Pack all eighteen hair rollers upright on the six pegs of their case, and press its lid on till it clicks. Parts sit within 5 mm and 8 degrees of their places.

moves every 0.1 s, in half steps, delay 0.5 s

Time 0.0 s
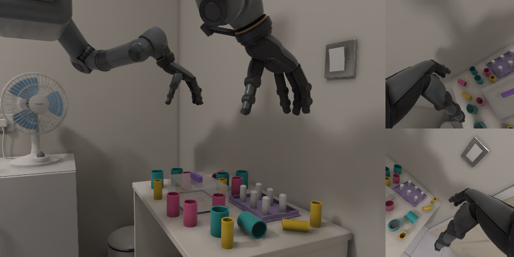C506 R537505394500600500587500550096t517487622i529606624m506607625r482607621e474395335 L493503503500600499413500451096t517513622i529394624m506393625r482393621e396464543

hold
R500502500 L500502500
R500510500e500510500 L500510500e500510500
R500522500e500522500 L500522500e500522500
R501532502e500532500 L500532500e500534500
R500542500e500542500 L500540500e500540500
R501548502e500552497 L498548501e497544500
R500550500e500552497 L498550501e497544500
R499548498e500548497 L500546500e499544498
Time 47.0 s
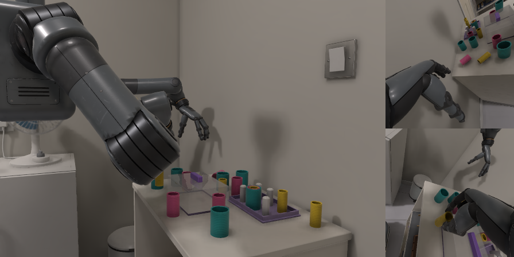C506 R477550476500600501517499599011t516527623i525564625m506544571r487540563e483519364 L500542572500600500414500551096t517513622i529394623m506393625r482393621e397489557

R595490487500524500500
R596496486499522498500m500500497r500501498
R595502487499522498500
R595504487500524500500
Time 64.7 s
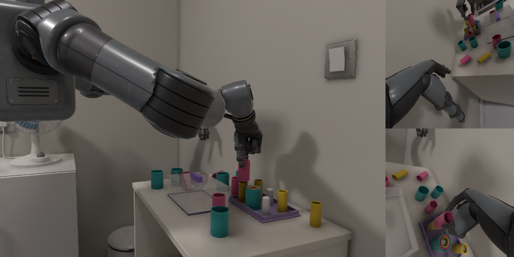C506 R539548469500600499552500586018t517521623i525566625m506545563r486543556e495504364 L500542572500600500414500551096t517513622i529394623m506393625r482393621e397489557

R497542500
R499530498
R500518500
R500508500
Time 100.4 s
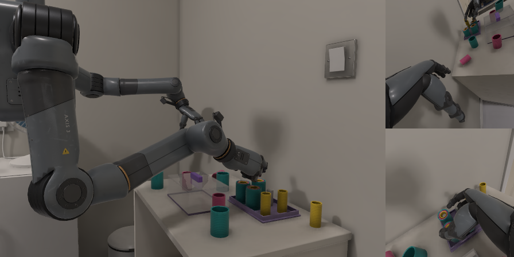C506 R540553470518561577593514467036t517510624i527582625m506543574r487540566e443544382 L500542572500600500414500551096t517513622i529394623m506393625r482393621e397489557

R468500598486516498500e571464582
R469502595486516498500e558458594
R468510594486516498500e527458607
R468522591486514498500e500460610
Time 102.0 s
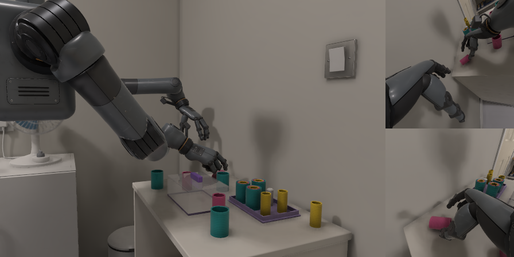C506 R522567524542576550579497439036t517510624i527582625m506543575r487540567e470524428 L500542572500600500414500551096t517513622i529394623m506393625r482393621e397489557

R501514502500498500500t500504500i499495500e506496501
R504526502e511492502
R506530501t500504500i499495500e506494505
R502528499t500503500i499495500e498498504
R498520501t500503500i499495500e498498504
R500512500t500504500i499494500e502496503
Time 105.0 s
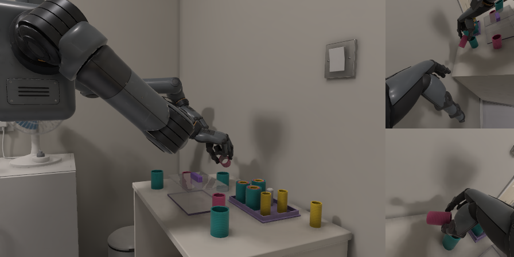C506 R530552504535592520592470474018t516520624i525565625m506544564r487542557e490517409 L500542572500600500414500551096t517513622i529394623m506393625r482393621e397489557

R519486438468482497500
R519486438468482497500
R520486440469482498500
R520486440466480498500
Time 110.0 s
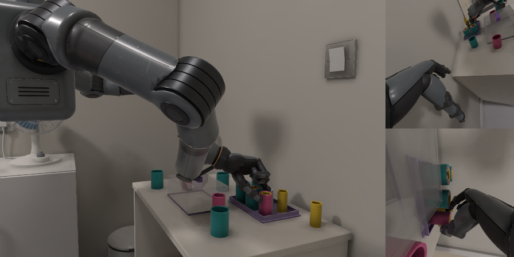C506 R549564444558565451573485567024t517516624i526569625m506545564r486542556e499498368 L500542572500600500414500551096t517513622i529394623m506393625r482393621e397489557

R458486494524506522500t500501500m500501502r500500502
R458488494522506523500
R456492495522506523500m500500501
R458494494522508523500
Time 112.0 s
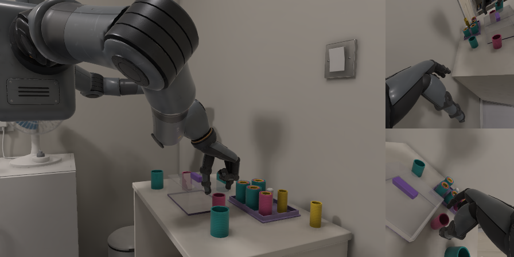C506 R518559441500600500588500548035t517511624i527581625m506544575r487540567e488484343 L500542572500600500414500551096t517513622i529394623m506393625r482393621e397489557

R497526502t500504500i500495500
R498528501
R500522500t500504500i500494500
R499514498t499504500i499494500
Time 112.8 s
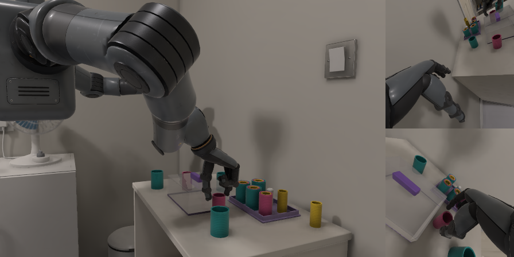C506 R518564442500600500588500548028t517515624i526576625m506544575r487540567e488487344 L500542572500600500414500551096t517513622i529394623m506393625r482393621e397489557

Rt500502499i500497499
R500496500t501506499i500494498m500500499r500500499
R500494500t501510498i499491497m500500497r500500497
R500484500t501512498i499489497
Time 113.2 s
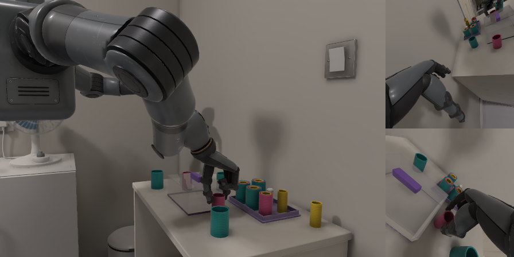C506 R518566441500600500588500548020t517519624i525567626m506544575r487540567e488488344 L500542572500600500414500551096t517513622i529394623m506393625r482393621e397489557

R503472500500498500500m500500497r500500497
R518452501500488500500t502512498i499488497m500500497r500500497
R536436505500480500500m500500497r500500497
R562438509500476500500m500500497r500500497
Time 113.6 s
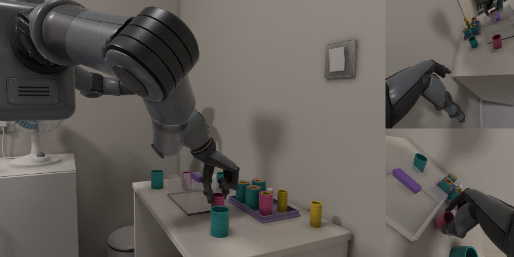C506 R518565442500600500588500548018t516520624i525566625m506544574r487540565e488488344 L500542572500600500414500551096t517513622i529394623m506393625r482393621e397489557

R581448512500474500500
R593458511500472500500t503512498m500500497r500501497
R596464511502472499500
R598466512502472499500m500500497r500501498
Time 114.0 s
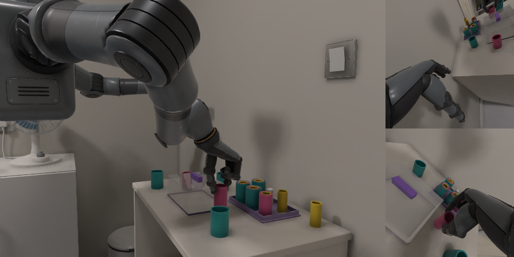C506 R522555442500600500584500555017t515521623i525565625m506544570r487540562e489480342 L500542572500600500414500551096t517513622i529394623m506393625r482393621e397489557

R596472511500472500500
R588484512500474500500e533492545
R574500510500478500500m500501498r500501499
R546514505502484499500
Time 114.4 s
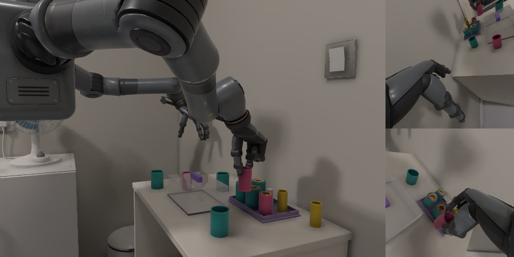C506 R541546445500600500570500571017t516521624i525565625m506544567r487541558e493473346 L500542572500600500414500551096t517513622i529394623m506393625r482393621e397489557

R518522501499492498500
R503516498499498498500
hold
hold
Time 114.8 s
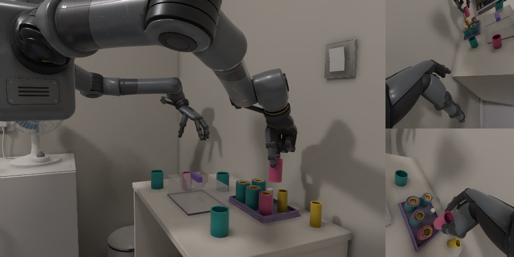C506 R561542447499600500555500583018t516521624i525565625m506544564r487542557e499472355 L500542572500600500414500551096t517513622i529394623m506393625r482393621e397489557

hold
hold
R498504504502500499500
R496508508503500500500
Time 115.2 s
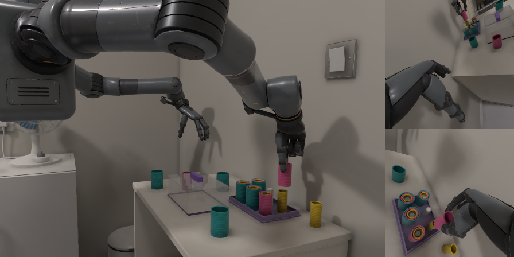C506 R563545447500600500552500585018t516521624i525565625m506545563r486542556e500474357 L500542572500600500414500551096t517513622i529394623m506393625r482393621e397489557

R498510507
R500512503
R500514500
R499516498
R499518498
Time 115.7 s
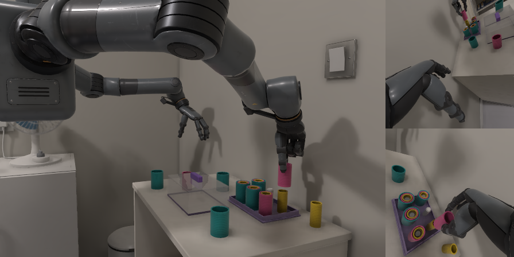C506 R563546448500600501552499585018t516521624i525565625m506545563r486542556e500475357 L500542572500600500414500551096t517513622i529394623m506393625r482393621e397489557

R500524500
R500534500
R500544500
R500546500
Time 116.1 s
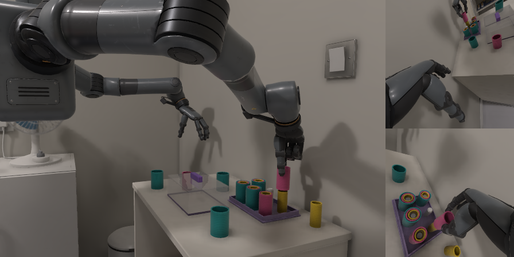C506 R563549449499600501552499585018t516521624i525565625m506545563r486542556e500476358 L500542572500600500414500551096t517513622i529394623m506393625r482393621e397489557

R500542500
R499532498
R499520498
hold
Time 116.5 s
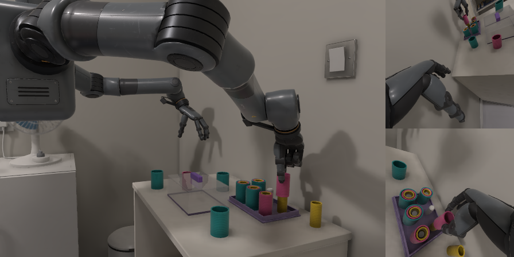C506 R563555449499600501552499585018t516521624i525565625m506545563r486542556e501480359 L500542572500600500414500551096t517513622i529394623m506393625r482393621e397489557

R500502500
hold
hold
Rt503509499i499491498
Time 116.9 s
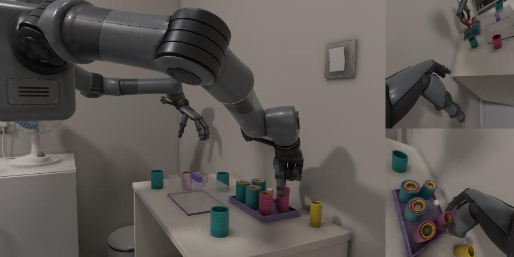C506 R563564449499600501552499585018t516521624i525565625m506545563r486542556e501484360 L500542572500600500414500551096t517513622i529394623m506393625r482393621e397489557

R500500500t501503499i500497499
Rt500499500i500501500
Rt499499500i500501500
R500498500t499498500i500502500
R500494500t500498500i500502500
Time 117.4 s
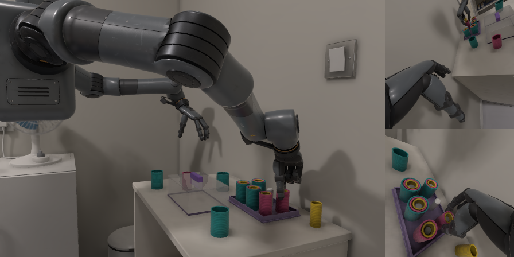C506 R563564449499600501552499585018t516521624i525565625m506545563r486542556e501484361 L500542572500600500414500551096t517513622i529394623m506393625r482393621e397489557

R499484498t500495500i500507500m500500502r500499502
R500476497t501494500i501510500m500500506r500499505
R512468483500506500500t501497500i501507499m500498507r500499505
R525466467500512500500t501501500m500499507r500499506
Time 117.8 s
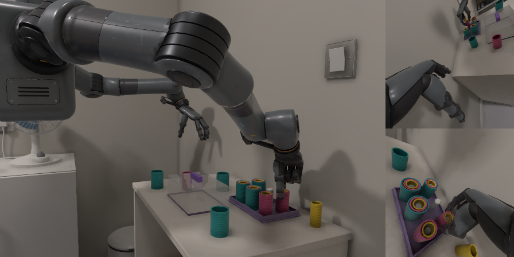C506 R563564449499600501552499585021t516519624i525567626m506545563r486542556e501484361 L500542572500600500414500551096t517513622i529394623m506393625r482393621e397489557

R538476447500516500500m500500506r500499505e495476484
R545492434498518501500r500499504
R549502431497518500500
R543508441499516498500m500500501r500500501
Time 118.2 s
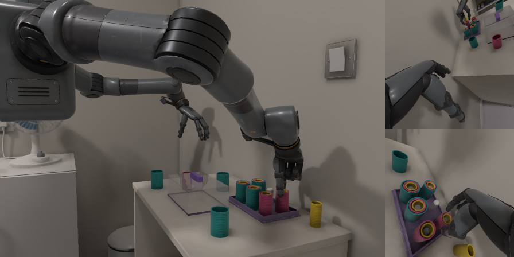C506 R563561448500600501553499585030t516514624i526575626m506544567r487541560e500481359 L500542572500600500414500551096t517513622i529394623m506393625r482393621e397489557

R530512460500512500500
R516514478500506500500
hold
R500502497
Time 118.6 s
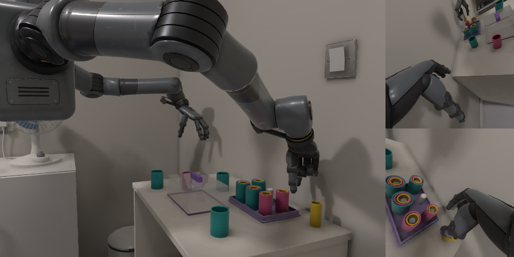C506 R572557436499600501563500578029t517515624i526577625m506544574r487540566e499478356 L500542572500600500414500551096t517513622i529394623m506393625r482393621e397489557

R500500500500502500500
hold
hold
hold
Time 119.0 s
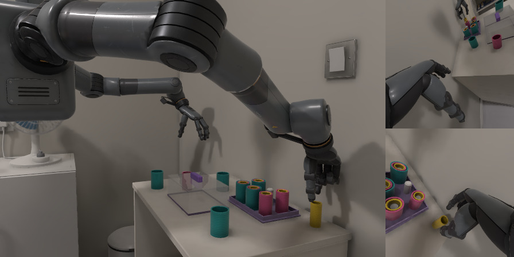C506 R578559428500600501569500573029t517515624i526577625m506544575r487540566e499479355 L500542572500600500414500551096t517513622i529394623m506393625r482393621e397489557

R498512501t500505500i500496500
R500526503
R501528502t500505500i500496500
R503522500t500504500i500496500
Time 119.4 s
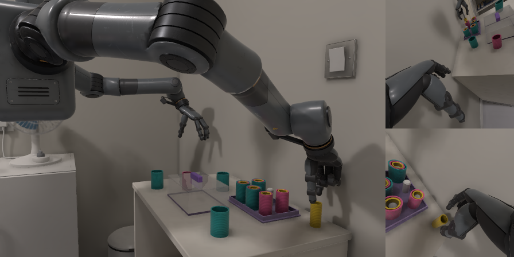C506 R578559428500600501569500572029t517515624i526577625m506544575r487540566e499479355 L500542572500600500414500551096t517513622i529394623m506393625r482393621e397489557

R500514500t500504500i500496500
R499506498t500504500i500496500
R500502500t500504500i500496500
R500500500t500504500i500496500
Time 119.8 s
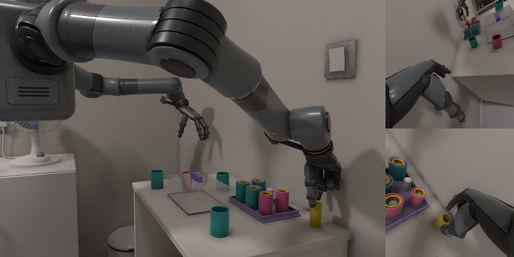C506 R578563429500600501569500572022t517520624i526573625m506544575r487540566e499481356 L500542572500600500414500551096t517513622i529394623m506393625r482393621e397489557

R500498500t500504500i500496500
R500494500t500504500i500496500
R500484500t500502500i500499500
R498472501500498500500t501505498i500495498m500500498r500500499
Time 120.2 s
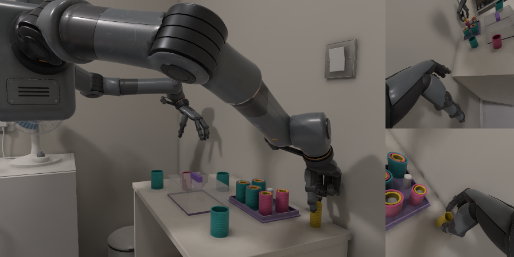C506 R578566428500600501569500572015t517524624i525568625m506544575r487540566e499483357 L500542572500600500414500551096t517513622i529394623m506393625r482393621e397489557

R495454506500496500500t501509497i499492497m500500497r500500497
R491438514500494500500t501510497i499491497m500500497
R479434533498492501500m500500497r500500497e503466498
R468442551498490501500m500500497r500500497
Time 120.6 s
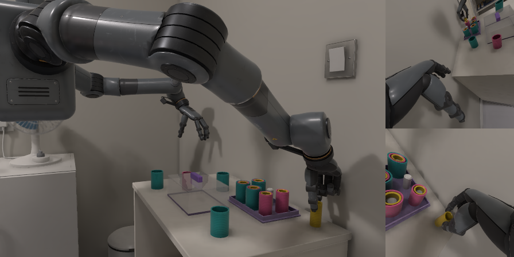C506 R578564429500600501569500572012t517527624i525566625m506544575r487540566e499482357 L500542572500600500414500551096t517513622i529394623m506393625r482393621e397489557

R461456564500490500500m500500497r500500497
R455470571500490500500m500500497r500500497
R453480575500490500500
R453482575501492502500i499491498m500500497r500501497
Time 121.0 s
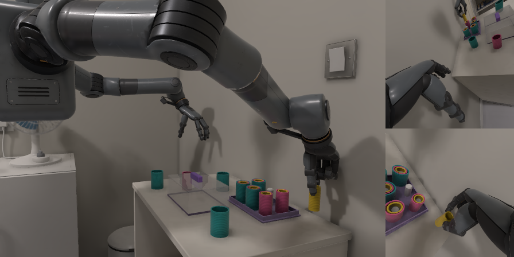C506 R576552432500600500566500575010t516528623i525565624m506544571r487540563e499476355 L500542572500600500414500551096t517513622i529394623m506393625r482393621e397489557

R455488571501492502500
R461496561500492500500m500500497
R473508540500494500500m500501498r500501499
R487514520e504502509
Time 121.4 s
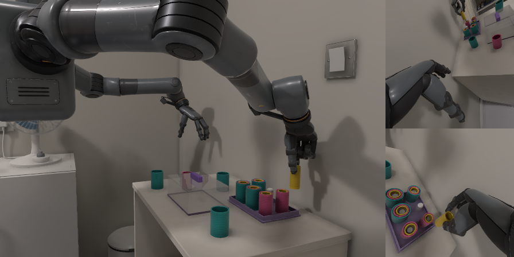C506 R566545447500600500560500580010t516528623i525565624m506544567r487540560e500475357 L500542572500600500414500551096t517513622i529394623m506393625r482393621e397489557

R498512504 Le501494502
R500502500
hold
hold
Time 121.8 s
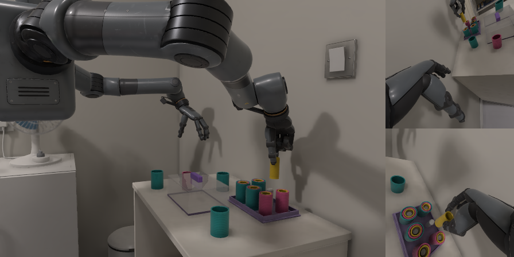C506 R558544460500600500556500583010t516528623i525565625m506544564r487541557e503477362 L500542572500600500414500551096t517513622i529394623m506393625r482393621e397489557

hold
Rt503509498r500501499
hold
hold
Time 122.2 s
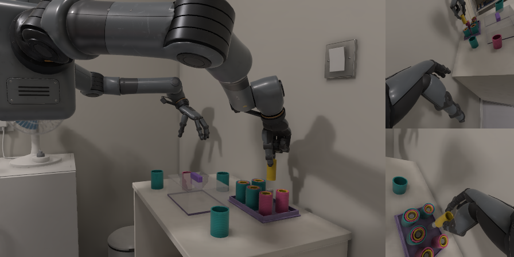C506 R558545460499600500556500583010t516528623i525565625m506545564r487542557e503477363 L500542572500600500414500551096t517513622i529394623m506393625r482393621e397489557

R498512497505500496500
R495524496509500496500
R496524498508500497500
R500516500
R500514500
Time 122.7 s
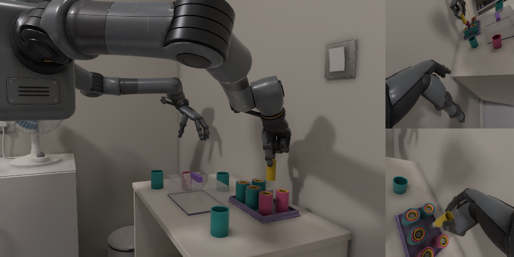C506 R558545460499600500556500583010t517528623i525565625m506545564r486543556e503477363 L500542572500600500414500551096t517513622i529394623m506393625r482393621e397489557

R500516500
R500520500
R499524498
R499534498
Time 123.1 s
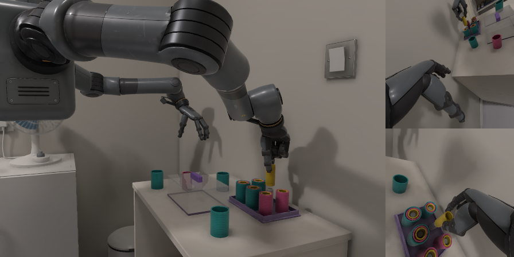C506 R557550460502600505556495583010t517528623i525565625m506545564r486543556e502479361 L500542572500600500414500551096t517513622i529394623m506393625r482393621e397489557

R500544500
R500544500
R500534500
R498520501
